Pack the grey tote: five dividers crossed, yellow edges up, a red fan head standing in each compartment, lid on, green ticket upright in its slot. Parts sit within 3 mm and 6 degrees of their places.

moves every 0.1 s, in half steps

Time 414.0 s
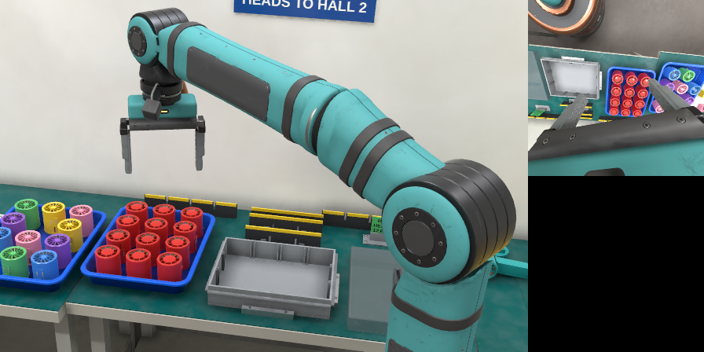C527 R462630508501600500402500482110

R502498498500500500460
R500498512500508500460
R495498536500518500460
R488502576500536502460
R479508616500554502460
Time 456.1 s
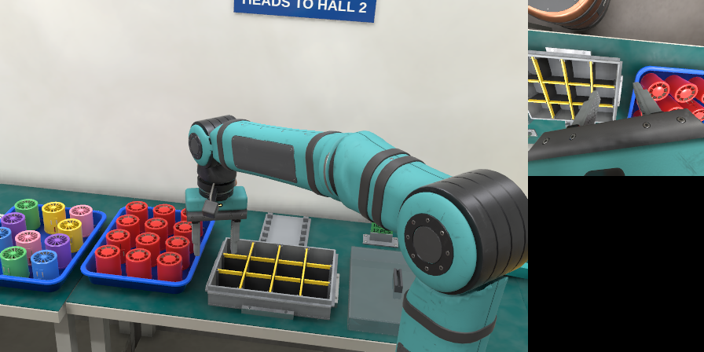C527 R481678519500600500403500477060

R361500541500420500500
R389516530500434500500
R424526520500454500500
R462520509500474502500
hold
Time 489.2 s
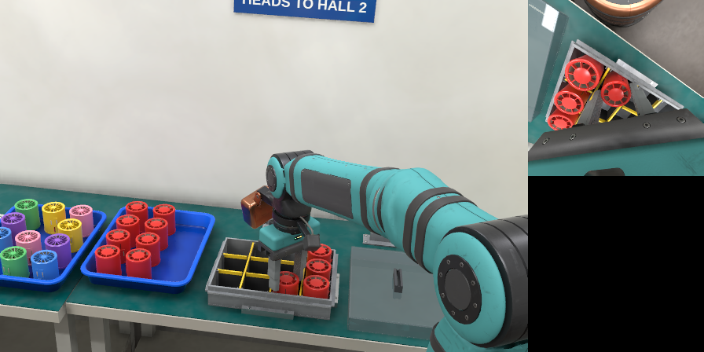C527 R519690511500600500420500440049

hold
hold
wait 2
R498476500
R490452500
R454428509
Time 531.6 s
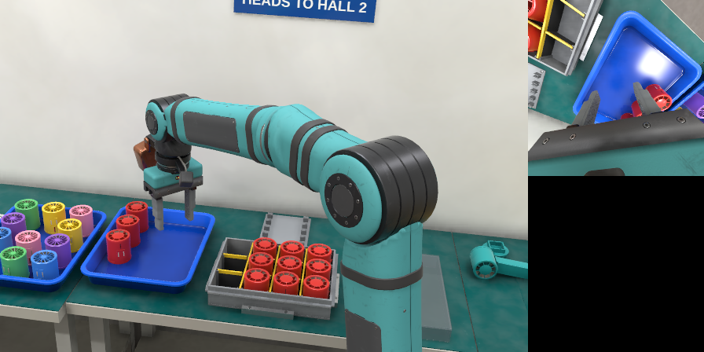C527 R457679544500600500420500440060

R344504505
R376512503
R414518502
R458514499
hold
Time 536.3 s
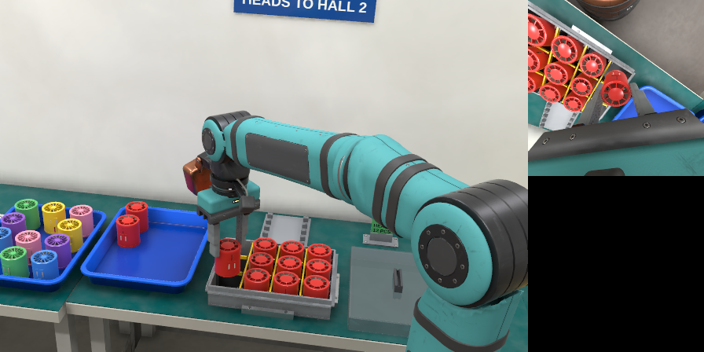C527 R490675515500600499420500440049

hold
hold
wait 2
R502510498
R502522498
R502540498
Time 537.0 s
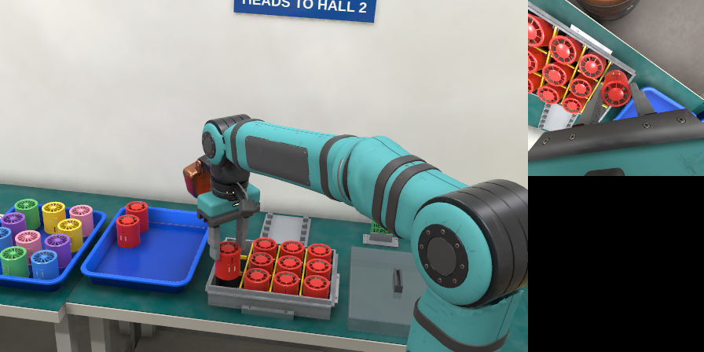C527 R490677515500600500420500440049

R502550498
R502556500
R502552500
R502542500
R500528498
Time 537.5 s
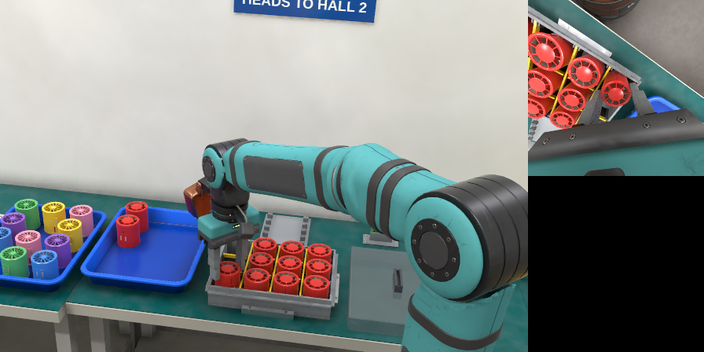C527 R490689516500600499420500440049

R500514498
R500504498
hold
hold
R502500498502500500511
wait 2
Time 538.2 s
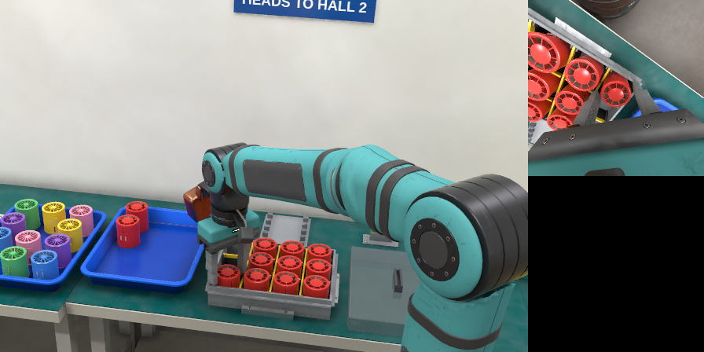C527 R490690515500600500420500440060

R500498500500500500500
hold
hold
R502498498
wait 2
R496476502
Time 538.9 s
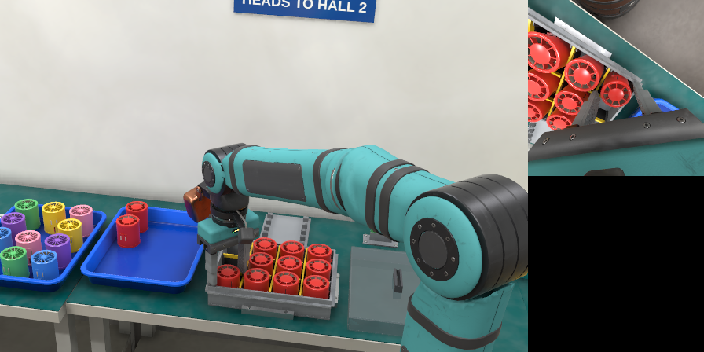C527 R490691516500600500420500440060

R486454510
R457434533
R427432558
R402446578
R388466588
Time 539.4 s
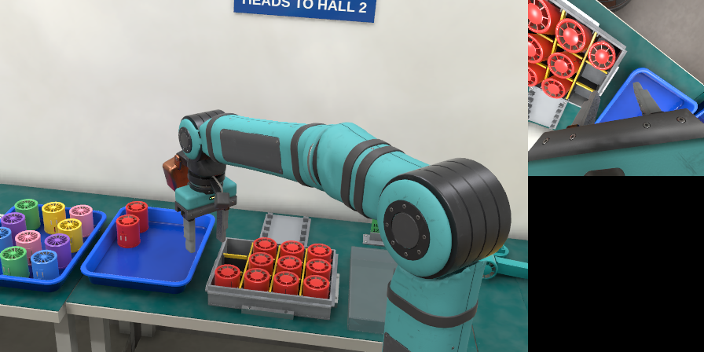C527 R476678527500600500420500440060

R382484593
R380492595
R382496593
R382498593
R384504593
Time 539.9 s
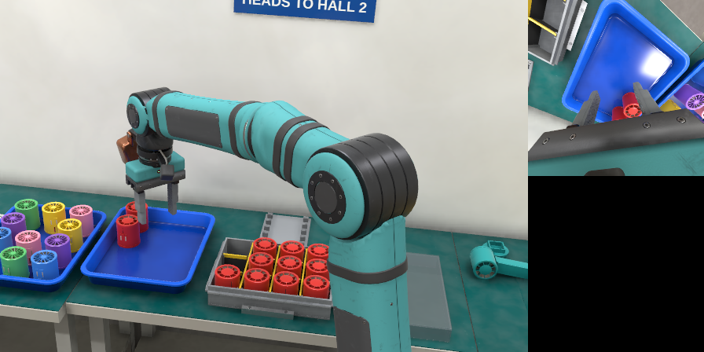C527 R449677548501600500420500440060

R390510588
R415522570
R445526545
R474520521
hold
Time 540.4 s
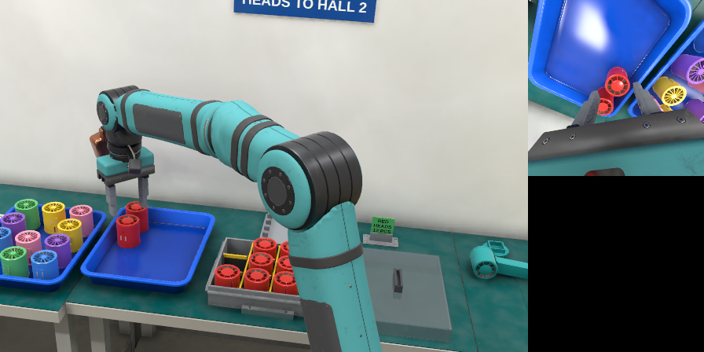C527 R434682561501600500420500440060

hold
hold
R500518498
R496536498
R496546498
R500540498
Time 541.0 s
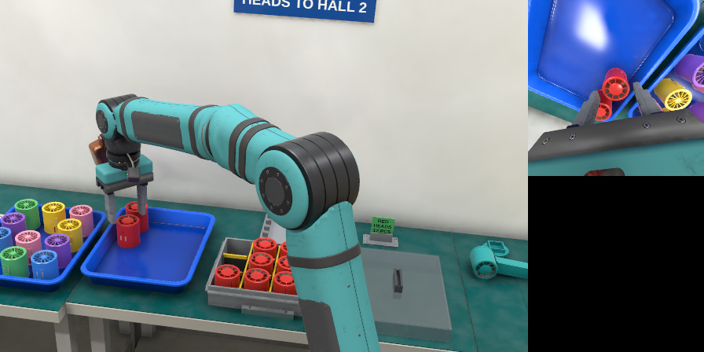C527 R433687561500600500420500440060

R502522498
hold
hold
hold
R502498500500500500484
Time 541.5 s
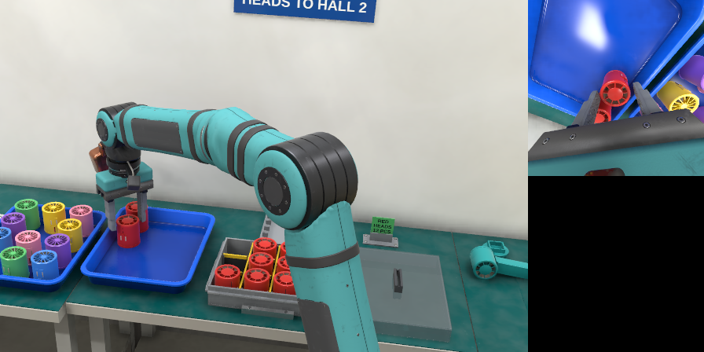C527 R433691561500600500420500440060

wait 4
R502498498500500500494
hold
hold
R504474498
R506448498
R522408490
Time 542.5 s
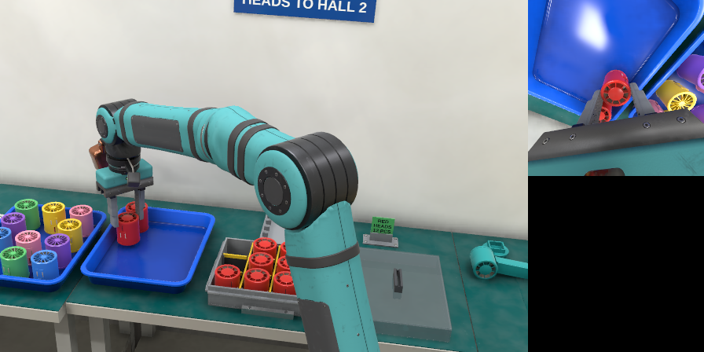C527 R433687561500600500420500440049

R544388477
R581400456
R613436440
R634470429
R642488427
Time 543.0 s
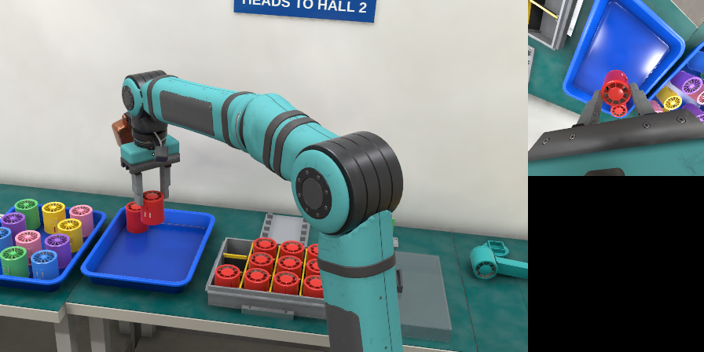C527 R452670551500600500420500440049

R642496427
R642500425
R640504425
R634510429
R605520446
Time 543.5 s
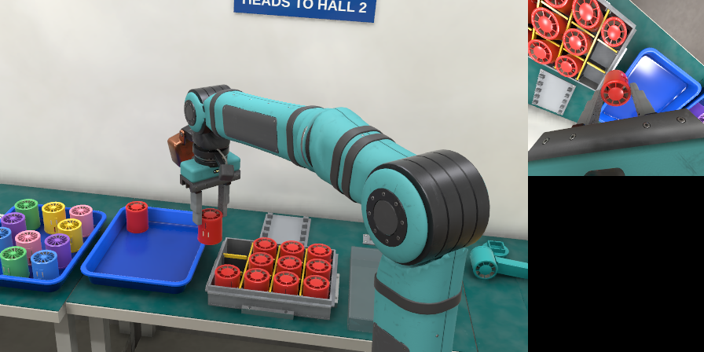C527 R483671534500600500420500440049

R571528462
R536522481
hold
hold
hold
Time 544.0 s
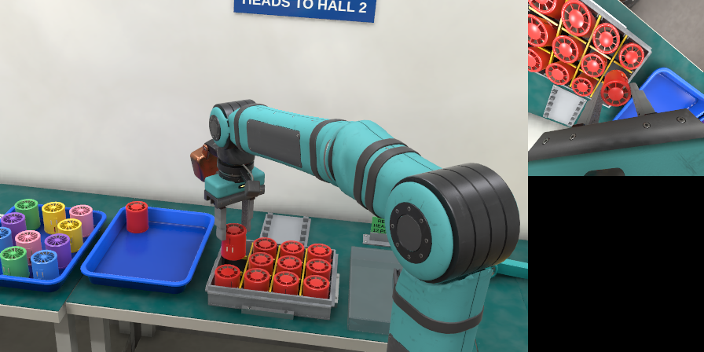C527 R492675530500600500420500440049

R500498498
hold
hold
R500498498
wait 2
R500508498
R500522498
R500540500
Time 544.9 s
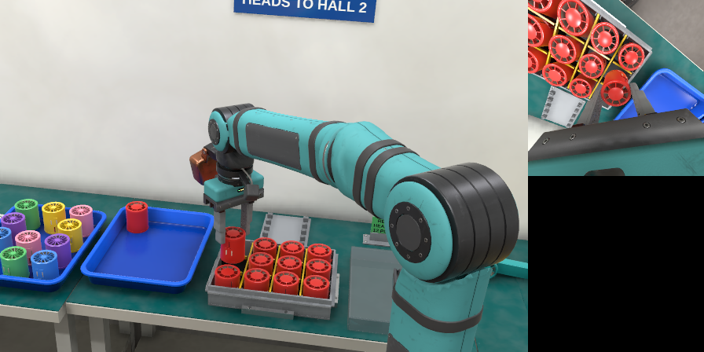C527 R492678530500600500420500440049

R500550500
R502556500
R502552500
R502542500
R502528500
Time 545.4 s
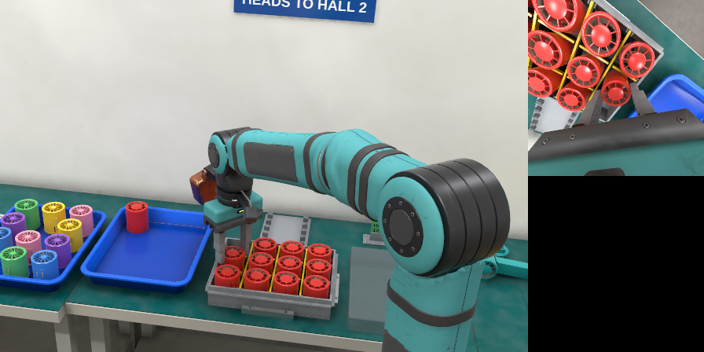C527 R492689530500600500420500440049

R502514498
hold
hold
R502498498
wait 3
R500498500500500500511
hold
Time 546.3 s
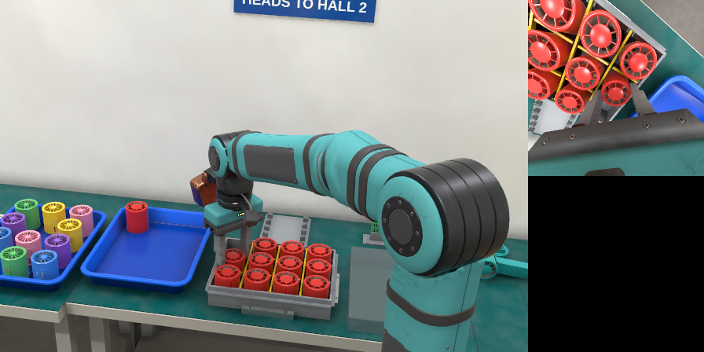C527 R492690530500600500420500440055

hold
hold
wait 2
R496478500
R486458508
R459438533
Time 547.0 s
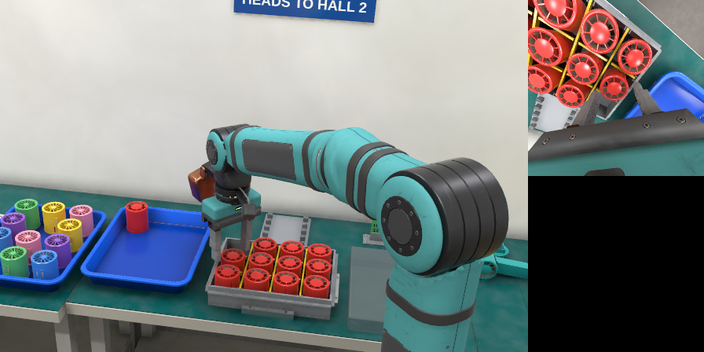C527 R490686531500600500420500440060

R427434560
R402446582
R388466590
R382482595
R382492597
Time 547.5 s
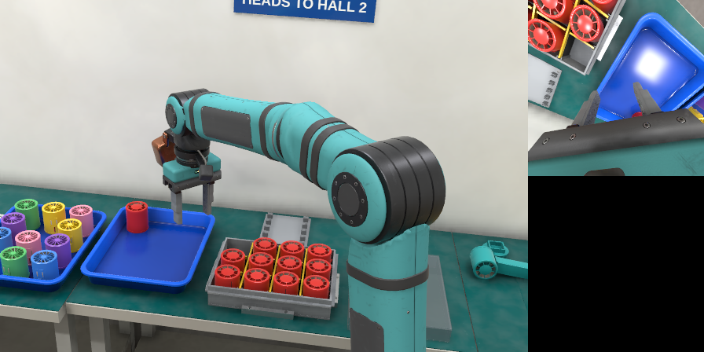C527 R467677550501600499420500440060

R382496597
R384500597
R384504595502500502500
R390510590
R413520570
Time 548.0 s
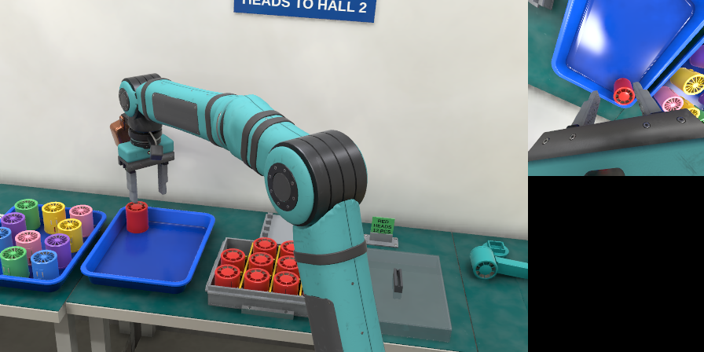C527 R441678572501600500420500440060

R443528547
R474520521
R492508508
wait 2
R502498498
hold
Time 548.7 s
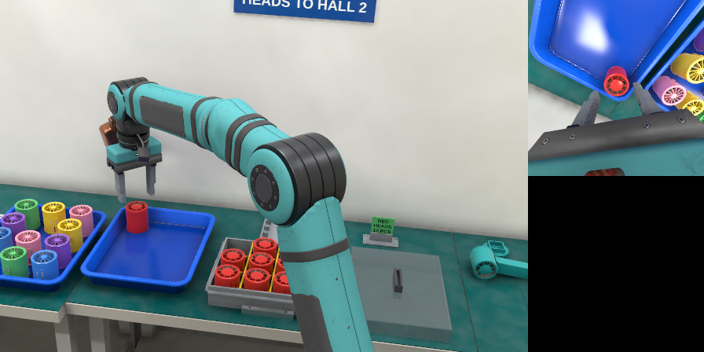C527 R436682576500600500420500440060

R504496498
hold
hold
R502496498
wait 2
R500516498
R498536498
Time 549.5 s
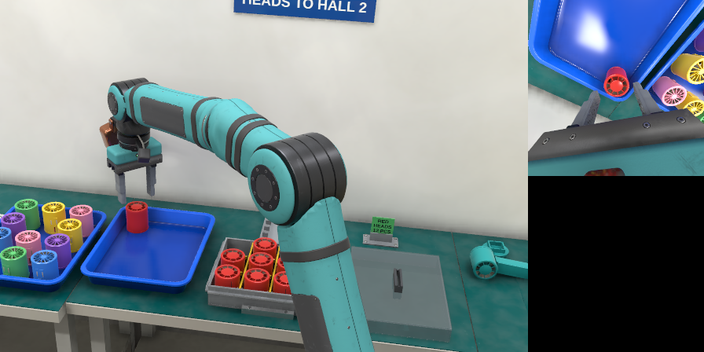C527 R436684576500600500420500440060

R498546498
R500538498
R502522498
hold
R502500500
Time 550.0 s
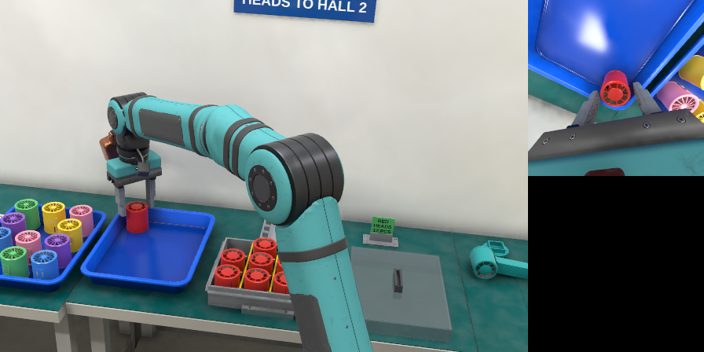C527 R435691576500600500420500440060

hold
hold
hold
R502496498500500500484
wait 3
R502496498500500500494
hold
hold
R502474500
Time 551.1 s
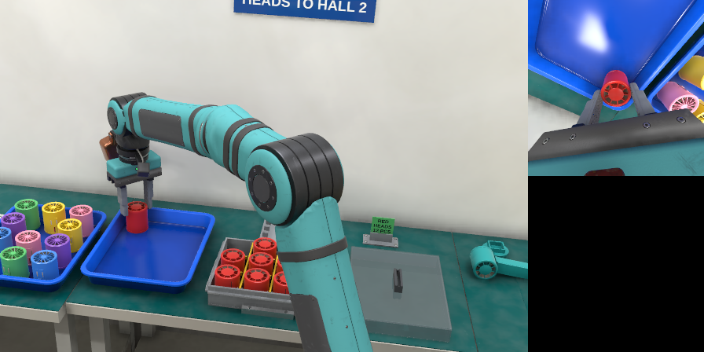C527 R435691576500600500420500440049

R506446498
R520408490
R542392477
R579412456
R613448438
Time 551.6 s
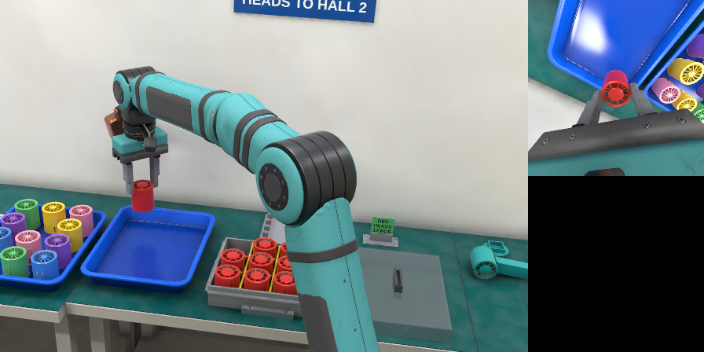C527 R442674573500600500420500440049

R634482427
R640494423
R640498423
R640498423
R640498423
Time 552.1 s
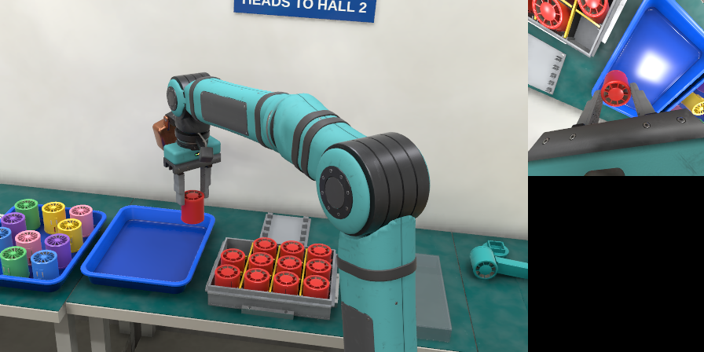C527 R472672556500600500420500440049

R634502427
R607510442
R575518458
R538516479
hold
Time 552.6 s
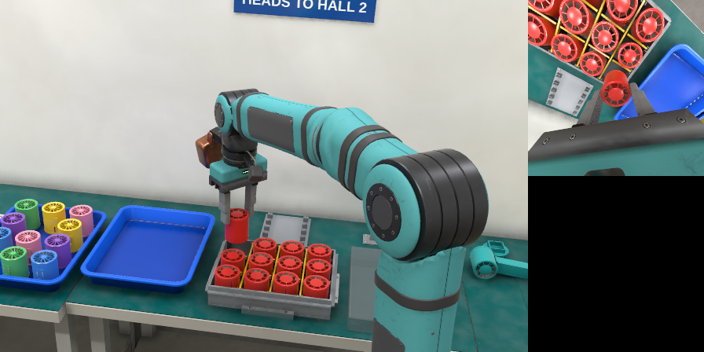C527 R493674544500600500420500440049

hold
hold
hold
hold
R500508498
R500520498
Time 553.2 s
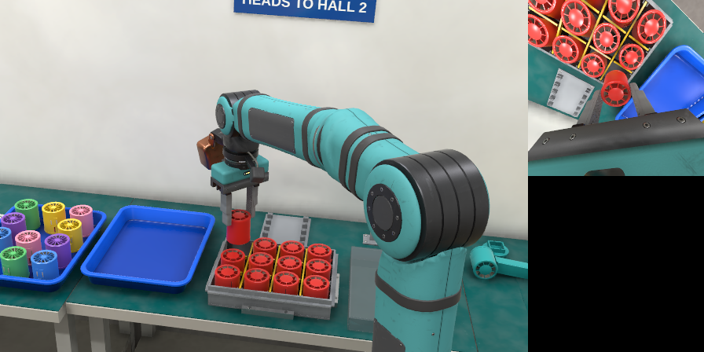C527 R494675544500600500420500440049

R500540498
R502550498
R502556498
R502552498
R500540498
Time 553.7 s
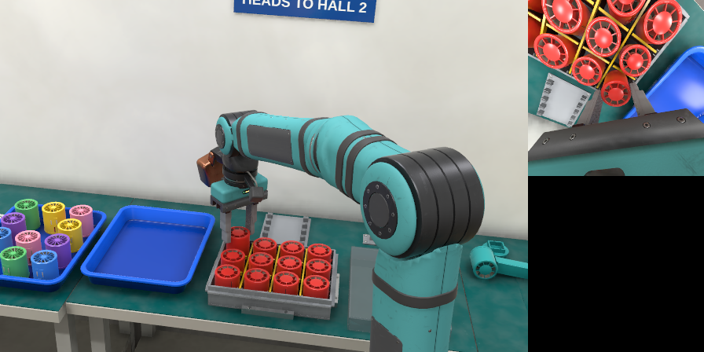C527 R494686544500600500420500440049

R500528498
R500514498
hold
hold
R502500500500500500511
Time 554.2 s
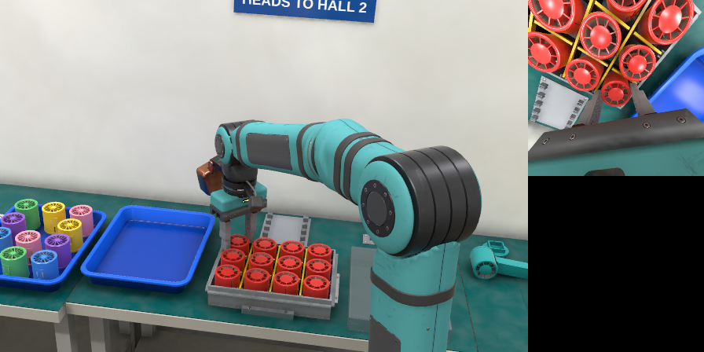C527 R494690544500600500420500440049

hold
hold
hold
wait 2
R502474498
R508448496500502500500
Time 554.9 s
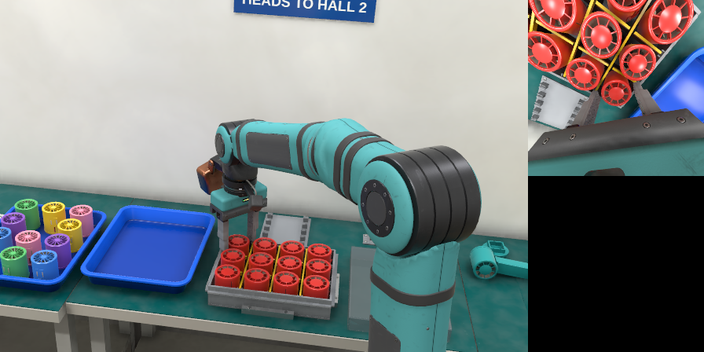C527 R494689544500600500420500440060

R538418489500512500500
R574408478500524502475
R613426468500534502500
R639456459500538500500
R653486457500538498500
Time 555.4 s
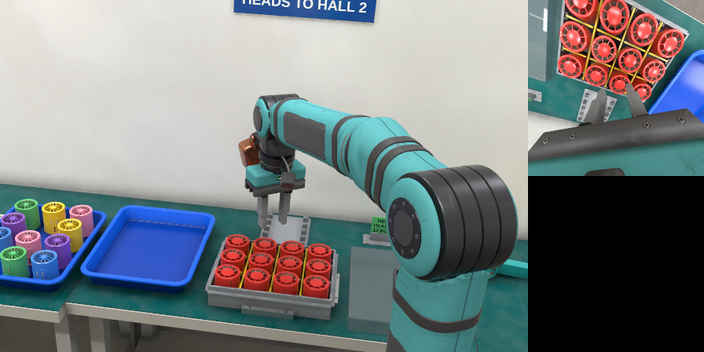C527 R515674538499600500409499458035

R657496457500538498500
R659500457500540498500
R659502455500540498500
R659506455500540498500
R657510455500538498500
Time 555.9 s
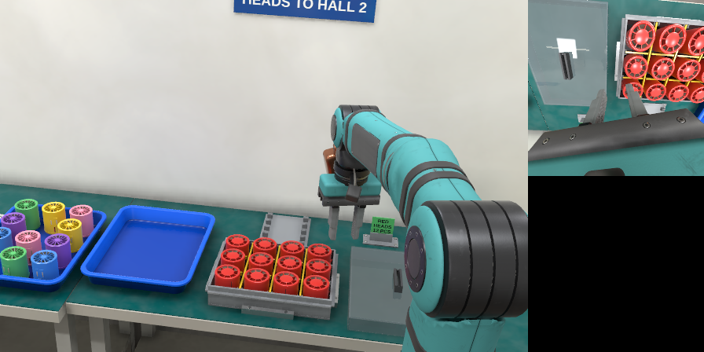C527 R550674528499600500401499488035

R653522457500538498500
R645534459500538498500
R609544468500532498500
R570548478500522496500
R532534491500512496500
